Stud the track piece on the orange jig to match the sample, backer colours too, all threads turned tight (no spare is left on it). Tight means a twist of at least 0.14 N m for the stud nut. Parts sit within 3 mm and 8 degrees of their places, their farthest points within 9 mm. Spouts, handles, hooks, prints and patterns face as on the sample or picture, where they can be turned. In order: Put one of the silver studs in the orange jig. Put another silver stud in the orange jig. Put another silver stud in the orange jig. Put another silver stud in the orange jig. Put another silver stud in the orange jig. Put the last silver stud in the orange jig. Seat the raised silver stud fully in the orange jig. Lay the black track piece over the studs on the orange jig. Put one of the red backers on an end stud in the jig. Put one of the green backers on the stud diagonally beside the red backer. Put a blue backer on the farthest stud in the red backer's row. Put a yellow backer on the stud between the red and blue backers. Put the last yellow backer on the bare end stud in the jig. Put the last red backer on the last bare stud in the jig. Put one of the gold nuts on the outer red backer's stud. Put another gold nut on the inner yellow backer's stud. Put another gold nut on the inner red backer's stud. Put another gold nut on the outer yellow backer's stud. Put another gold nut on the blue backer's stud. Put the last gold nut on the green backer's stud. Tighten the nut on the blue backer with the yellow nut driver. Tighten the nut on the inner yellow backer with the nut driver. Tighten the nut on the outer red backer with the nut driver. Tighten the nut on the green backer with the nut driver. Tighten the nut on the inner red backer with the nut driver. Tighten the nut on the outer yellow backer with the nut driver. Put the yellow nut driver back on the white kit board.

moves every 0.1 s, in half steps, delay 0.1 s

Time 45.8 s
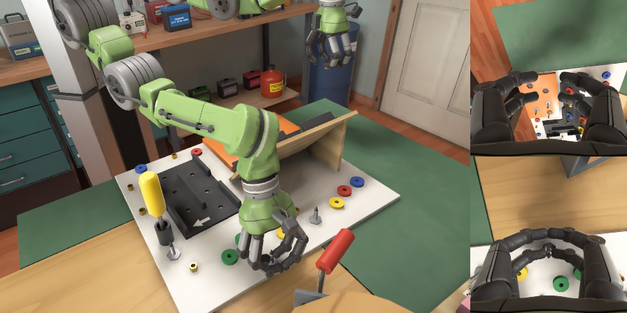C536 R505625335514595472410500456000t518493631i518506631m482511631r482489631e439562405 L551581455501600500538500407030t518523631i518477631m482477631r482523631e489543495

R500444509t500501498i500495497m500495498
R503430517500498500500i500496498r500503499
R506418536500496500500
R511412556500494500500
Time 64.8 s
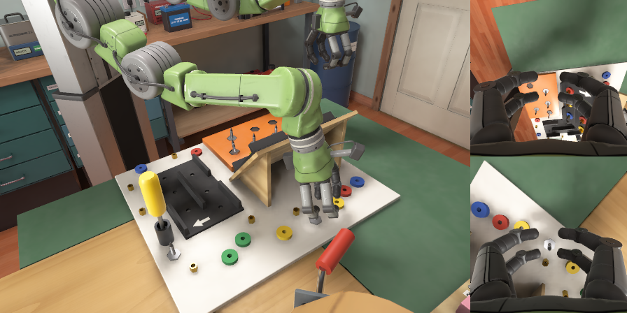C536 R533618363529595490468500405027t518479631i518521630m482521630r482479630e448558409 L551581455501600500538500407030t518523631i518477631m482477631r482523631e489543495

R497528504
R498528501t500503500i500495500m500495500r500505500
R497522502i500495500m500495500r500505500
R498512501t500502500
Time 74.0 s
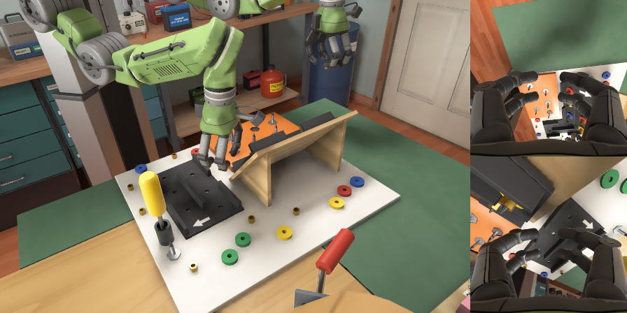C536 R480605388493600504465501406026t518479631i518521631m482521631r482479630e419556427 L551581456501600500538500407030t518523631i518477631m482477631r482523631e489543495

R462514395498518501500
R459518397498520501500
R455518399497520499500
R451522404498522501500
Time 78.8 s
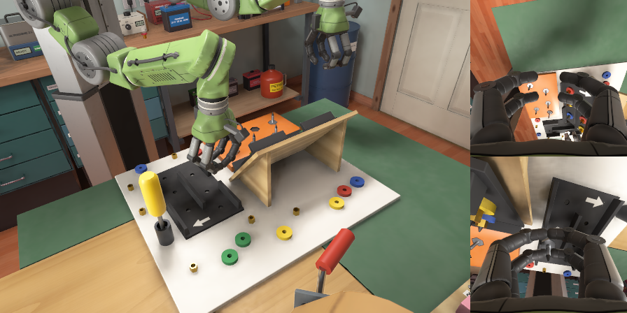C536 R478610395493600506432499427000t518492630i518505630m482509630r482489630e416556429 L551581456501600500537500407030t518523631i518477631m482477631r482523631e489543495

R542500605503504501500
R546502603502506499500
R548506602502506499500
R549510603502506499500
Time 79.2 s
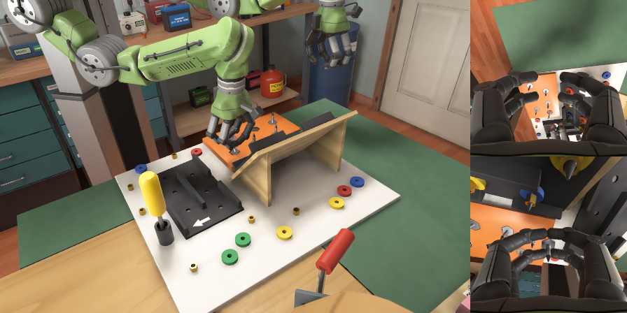C536 R487610417493600506429499429000t518492630i518505630m482509630r482489630e417558431 L551581456501600500538500407030t518523631i518477631m482477631r482523631e489543495

R550512602502506499500
R551514600502506499500
R551518595
R544524588502504499500
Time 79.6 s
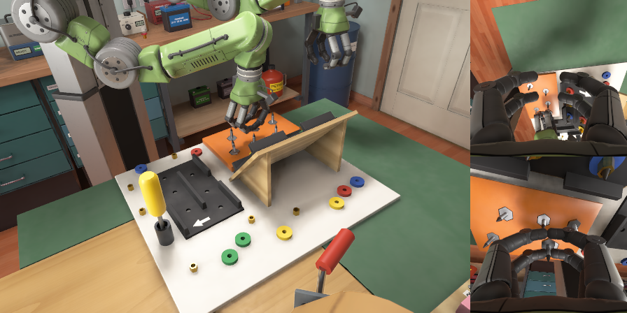C536 R498613438493600507427499432000t518492630i518505630m482509630r482489630e424561432 L551581456501600500538500407030t518523631i518477631m482477631r482523631e489543495

R536528574502504499500
R523530545
R512526521
R501518506
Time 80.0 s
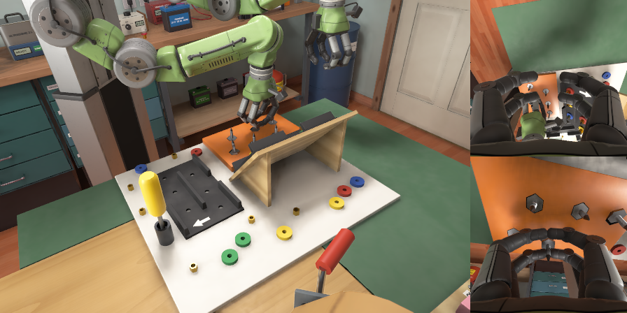C536 R504619451492599507425499433000t518492630i518505630m482509630r482489630e432563435 L551581456501600500538500407030t518523631i518477631m482477631r482523631e489543495

hold
R500500500
hold
hold
hold
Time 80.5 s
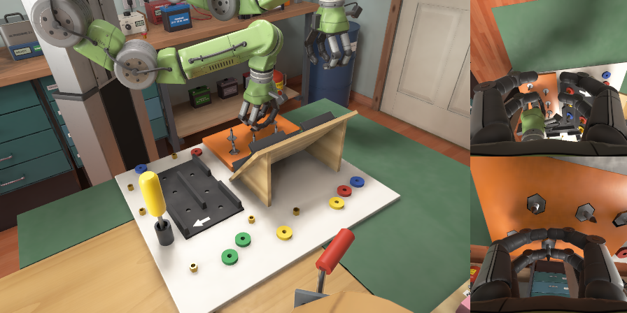C536 R505621451493599508425500434000t518492630i518505630m482509630r482489630e433563436 L551581456501600500538500407030t518523631i518477631m482477631r482523631e489543495

hold
hold
R496500497
hold
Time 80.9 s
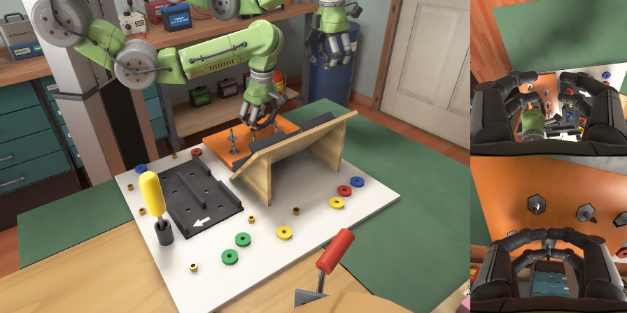C536 R505621451493599508425500434000t518492630i518505630m482509630r482489630e433563436 L551581456501600500538500407030t518523631i518477631m482477631r482523631e489543495

hold
R498498501
hold
R498498501500502500500
R496502500500510500500
R493508499500518500500
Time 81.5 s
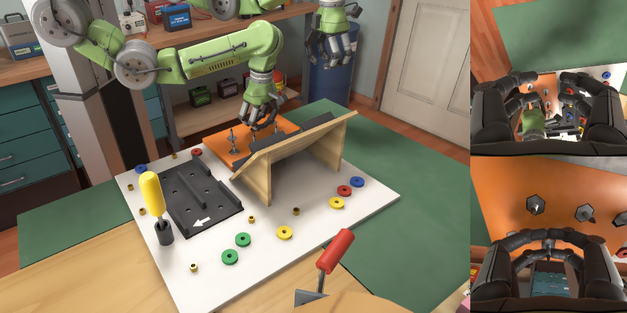C536 R505621451493599508424500435000t518492630i518505630m482509630r482489630e432564435 L551581456501600500538500407030t518523631i518477631m482477631r482523631e489543495

R495510498500514500500
R497510499
R498508501
R498508501
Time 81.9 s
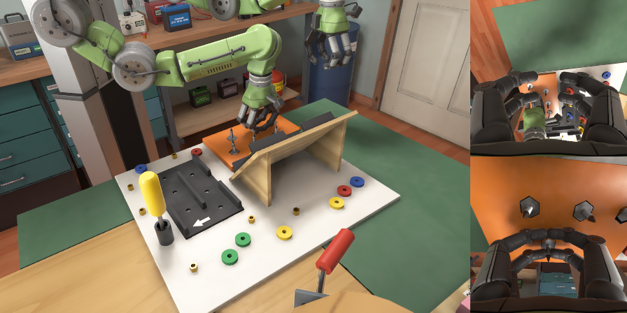C536 R504623451493599508419500441000t518492630i518505630m482509630r482489630e431565435 L551581456501600500538500407030t518523631i518477631m482477631r482523631e489543495

hold
R499504498
hold
R499502498
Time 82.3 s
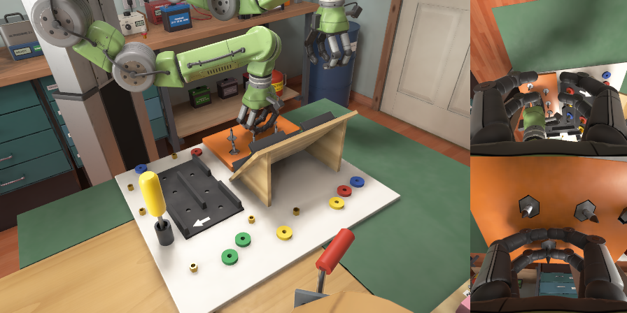C536 R504624451493599508420500441000t518492630i518505630m482509630r482490630e431565435 L551581456501600500538500407030t518523631i518477631m482477631r482523631e489543495

hold
hold
R500498500
R498496501
hold
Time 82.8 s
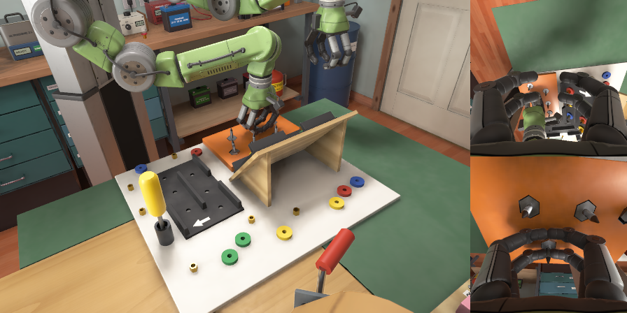C536 R504624451493599508419500441000t518492630i518505630m482509630r482490630e431565435 L551581456501600500538500407030t518523631i518477631m482477631r482523631e489543495

R498498501500498500500
R498500501
R498502501
R497506499
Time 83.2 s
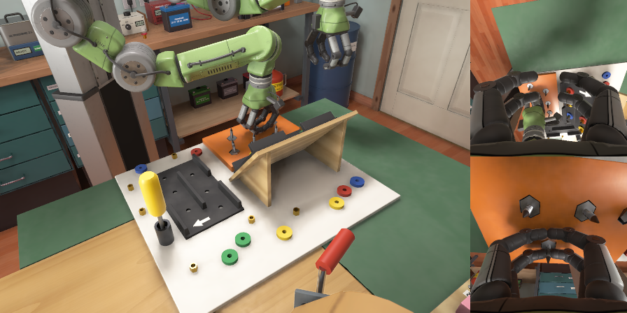C536 R504624451493599508420500440000t518492630i518505630m482509630r482490630e431565435 L551581456501600500538500407030t518523631i518477631m482477631r482523631e489543495

R497506499
R498504501
R498504501
Rr500503499
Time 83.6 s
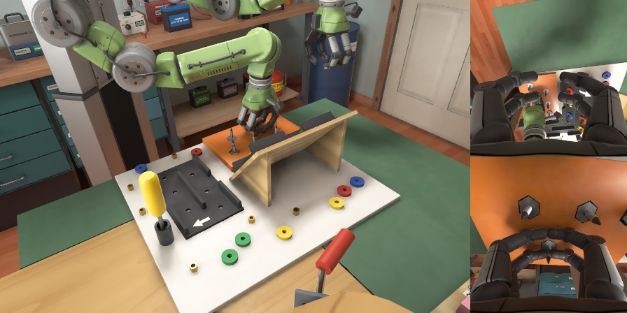C536 R504625451493599508420500440000t518492630i518505630m482509630r482490630e431565435 L551581456501600500538500407030t518523631i518477631m482477631r482523631e489543495

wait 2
R500498500t500500499i500499499m500498499r500502499
Rt500495500i500506500m500504500r500497500
R498498501t500489501i500513501m500510501r500491501
R498498501t500488502i500515501m500511501r500490501
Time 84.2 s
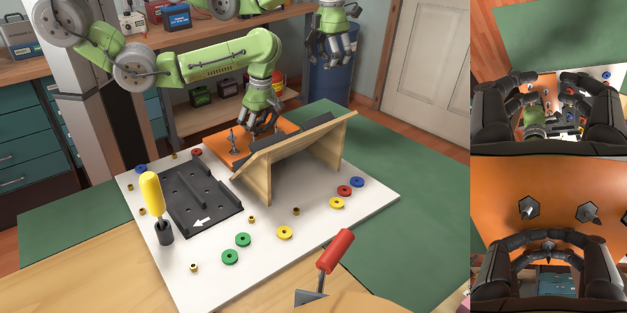C536 R504625451493599508420500440000t518491630i518506630m482510630r482489630e432565435 L551581456501600500538500407030t518523631i518477631m482477631r482523631e489543495

R498496501t500492501m500509501r500492501
R498494501m500505500
R498484501t500499499
R498468501
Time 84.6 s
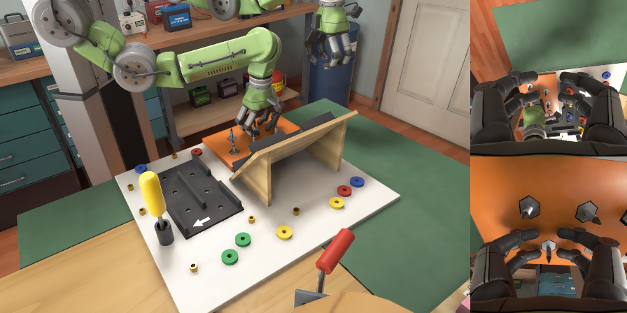C536 R504624451493599508420500440025t518479631i518520631m482520631r482480631e432565435 L551581456501600500538500407030t518523631i518477631m482477631r482523631e489543495

R497452499
R495444496496500497500
R487456480489504492500
R475474459481506486500
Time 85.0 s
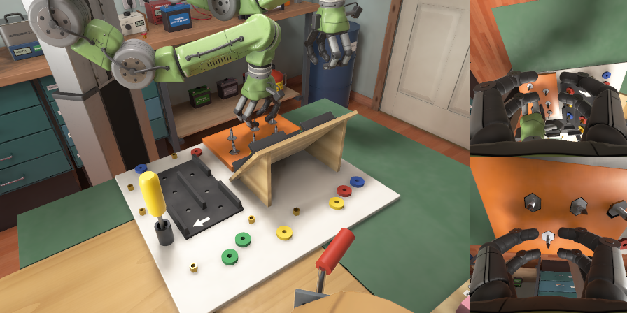C536 R504616450494600507420500440026t518479630i518521631m482521631r482479631e431563435 L551581456501600500538500407030t518523631i518477631m482477631r482523631e489543495

R460486437468510479500
R453488423458512473500
R450490418454512471500
R451494420455512473500
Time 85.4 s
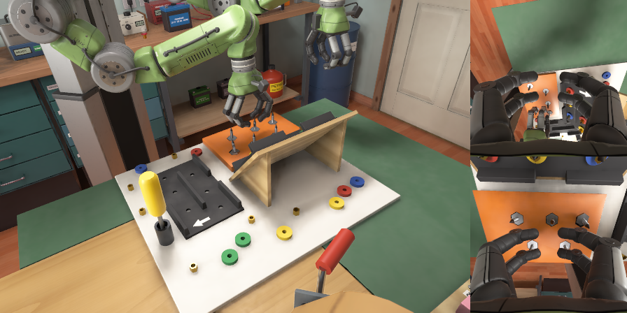C536 R497611438509599487416500446026t518479630i518521631m482521631r482479631e417564434 L551581456501600500538500407030t518523631i518477631m482477631r482523631e489543495

R459500436462510478500
R471506452471508484500
R484514475482504492500
R492520490
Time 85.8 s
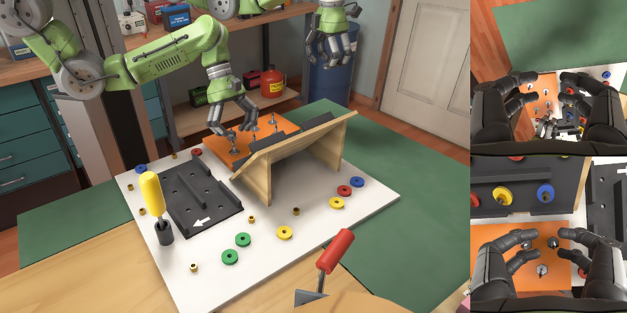C536 R489611423523589461412501452026t518479630i518521631m482521631r482479631e401566430 L551581456501600500538500407030t518523631i518477631m482477631r482523631e489543495

R497514499497500499500
R498506501
hold
hold
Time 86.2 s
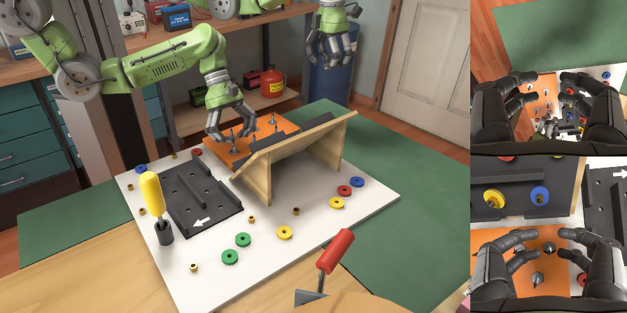C536 R489614422523587457412500452026t518479630i518521631m482521631r482479631e400566430 L551581456501600500538500407030t518523631i518477631m482477631r482523631e489543495

hold
R499502503500494500500
R499502503500490500500
R499502503500492500500
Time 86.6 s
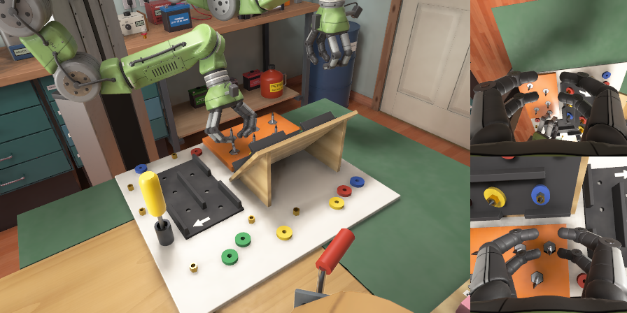C536 R489614422524587458414500450026t518479630i518521631m482521631r482479631e399566430 L551581456501600500538500407030t518523631i518477631m482477631r482523631e489543495

R498500501
hold
hold
R498512501t500504501i500497500m500497500r500503500
R498524501500498500500t500506501i500495500m500495500r500505500
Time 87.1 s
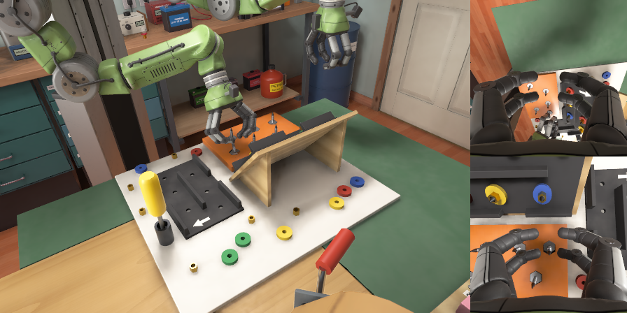C536 R489614422526587459415500448026t518479630i518521631m482521631r482479631e398566429 L551581456501600500538500407030t518523631i518477631m482477631r482523631e489543495

R498528501t500505500i500495500m500495500r500505500
R498526501t500504500i500495500m500495500r500505500
R499516503i500495500m500495500r500505500
Rt500502500i500495500m500495500r500505500
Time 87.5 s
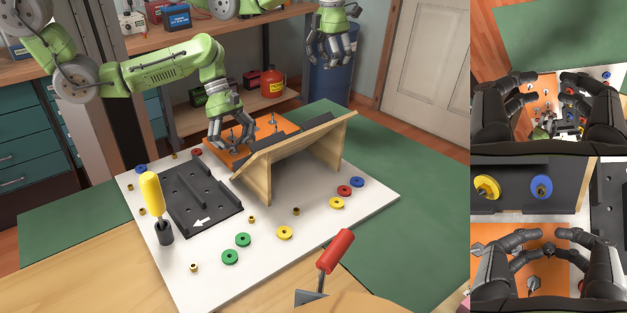C536 R489620422526587459415500447015t518485631i518516631m482516631r482484631e398567429 L551581456501600500538500407030t518523631i518477631m482477631r482523631e489543495

Rt500503500i500495500m500495500r500505500
Rt500504500i500495500m500495500r500505500
Rt500504500i500495500m500495500r500505500
Rt500504500i500494500m500500499r500500499
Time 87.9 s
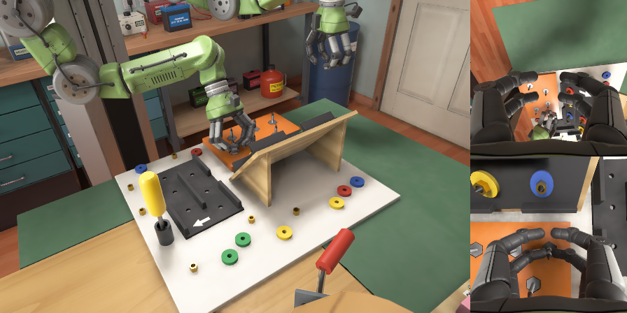C536 R489620422526587459415500447006t518488631i518510631m482511631r482490631e398568429 L551581456501600500538500407030t518523631i518477631m482477631r482523631e489543495

Rt500504499m500500499r500500499
R498500501t500505500
Rt500500499i500498499m500497499r500503499
Rt500501498i500496497m500495498r500505498
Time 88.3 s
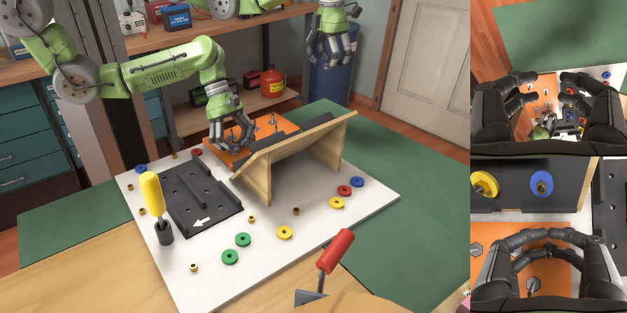C536 R489620422526587459415500447000t518493631i518506632m482511631r482489631e398568429 L551581456501600500538500407030t518523631i518477631m482477631r482523631e489543495

hold
R498496501503500501500r500504498
R498494501505500502500t500501499
R500492500507500505500
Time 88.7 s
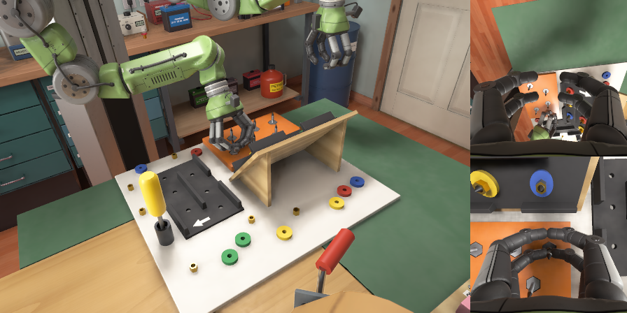C536 R489620422526588459415500447000t518492630i518505630m482510631r482491631e398568429 L551581456501600500538500407030t518523631i518477631m482477631r482523631e489543495

R500492500508500507500
R500492500510500506500
R500494500510500506500
R499496498510500506500
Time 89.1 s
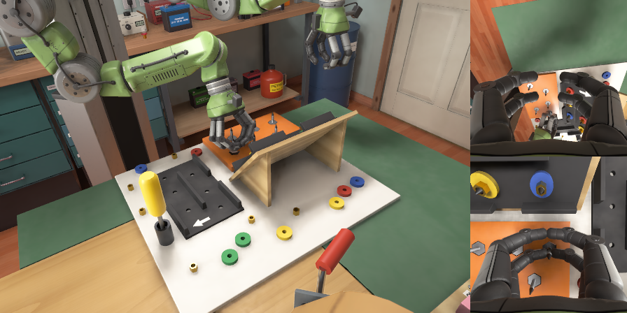C536 R489619422522591465415500447000t518492630i518505630m482510631r482490631e399567430 L551581456501600500538500407030t518523631i518477631m482477631r482523631e489543495

R499498498510498506500
R499498498510498506500
R499498498510500506500
R499498498508500507500
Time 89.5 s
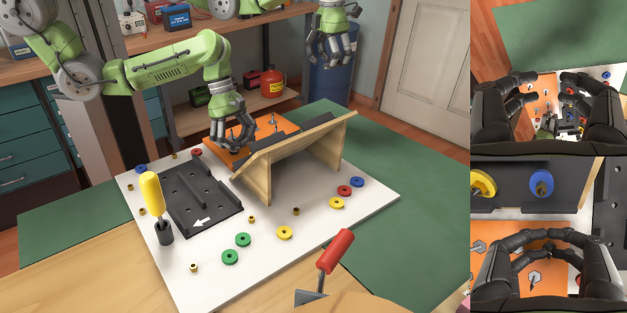C536 R489619422518594472416500446000t518492630i518505630m482510631r482490631e401567431 L551581456501600500538500407030t518523631i518477631m482477631r482523631e489543495

R498500501507500505500
R498500501505500504500
hold
hold
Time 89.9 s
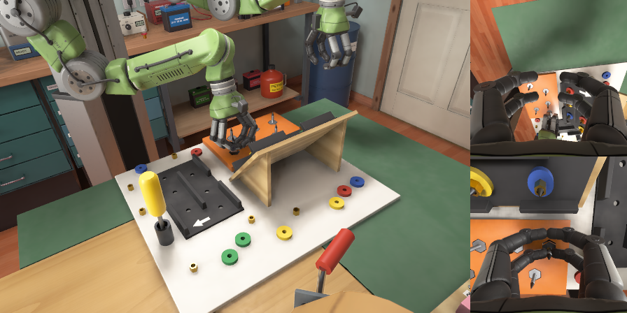C536 R489619422515596477416500446000t518492630i518505630m482510631r482490631e403566432 L551581456501600500538500407030t518523631i518477631m482477631r482523631e489543495

R498498501
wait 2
R498502501502500499500
R498506501
R498510501
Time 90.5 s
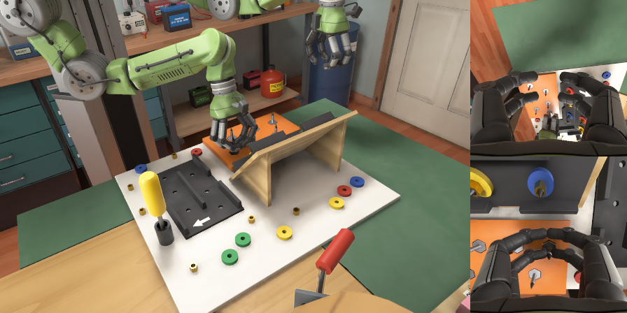C536 R489619422514596478416500446000t518492630i518505630m482510631r482490631e403567432 L551581456501600500538500407030t518523631i518477631m482477631r482523631e489543495

R500510500
R498508501
R498508501
hold
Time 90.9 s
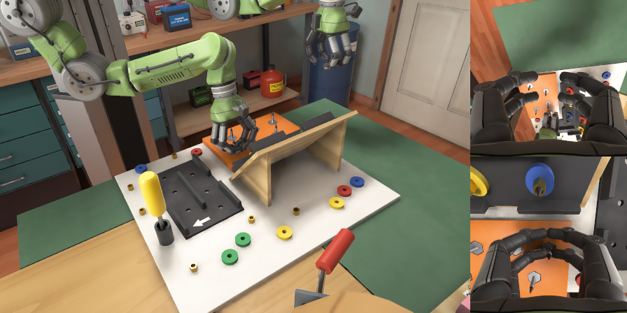C536 R489621422514596478416500446000t518492630i518505630m482510631r482490631e403567432 L551581456501600500538500407030t518523631i518477631m482477631r482523631e489543495

R498504501
hold
hold
hold
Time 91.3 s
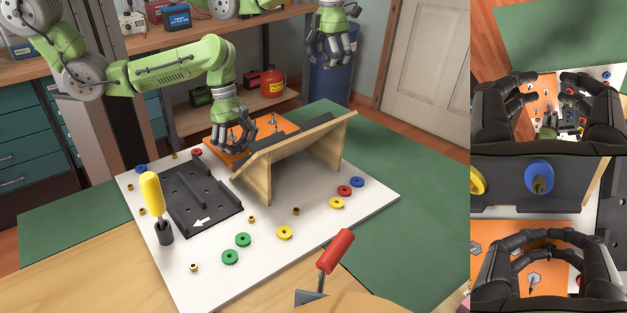C536 R489622422515596478416501446000t518492630i518505630m482510630r482491630e403567432 L551581456501600500538500407030t518523631i518477631m482477631r482523631e489543495

R498498501
R498496501
hold
R499498503
R499500503
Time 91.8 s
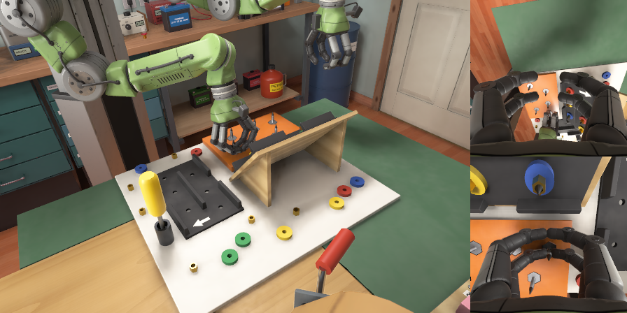C536 R489622422514597478416500446000t518492630i518505630m482510631r482491630e403567432 L551581456501600500538500407030t518523631i518477631m482477631r482523631e489543495

R499502503
R498506501
R498506501
R498506501
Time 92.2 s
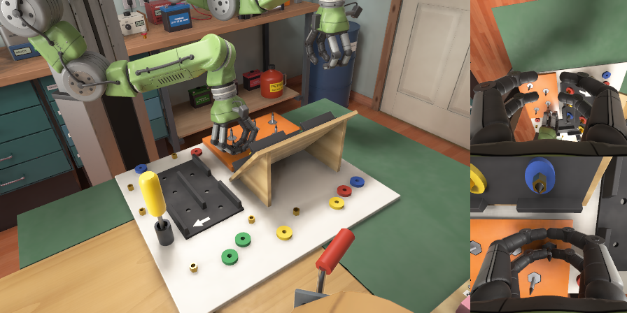C536 R489622422515596478416501446000t518492630i518505630m482510630r482491630e403567432 L551581456501600500538500407030t518523631i518477631m482477631r482523631e489543495

hold
R500504500
hold
hold
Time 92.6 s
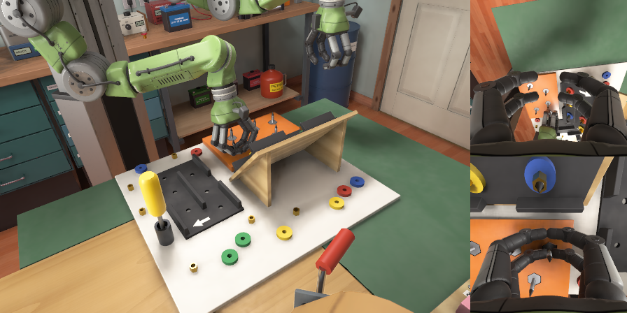C536 R489623422515596478416501446000t518492630i518505630m482510630r482491630e403567432 L551581456501600500538500407030t518523631i518477631m482477631r482523631e489543495

hold
R498498501
hold
R497498502
Ri500498498
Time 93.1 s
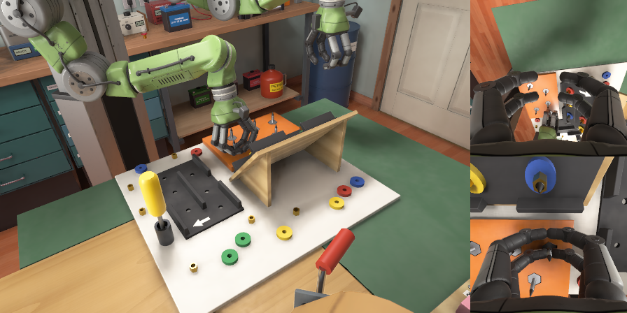C536 R489623422515596478416501446000t518492630i518505630m482510631r482491630e403567432 L551581456501600500538500407030t518523631i518477631m482477631r482523631e489543495

R497502502t500501499
R497504502
R498504501i500498499
R498504501
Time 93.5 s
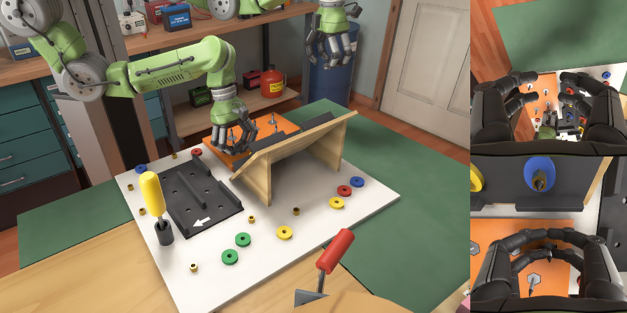C536 R489623422515596478416501446000t518492630i518505630m482510630r482491630e403567432 L551581456501600500538500407030t518523631i518477631m482477631r482523631e489543495

hold
hold
R499502498
hold
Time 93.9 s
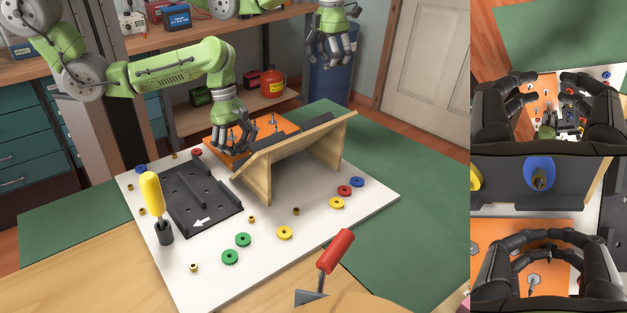C536 R489624422515597478416501446000t518492630i518505630m482510630r482491630e403567432 L551581456501600500538500407030t518523631i518477631m482477631r482523631e489543495

hold
R498498501
R498494501
R498494501
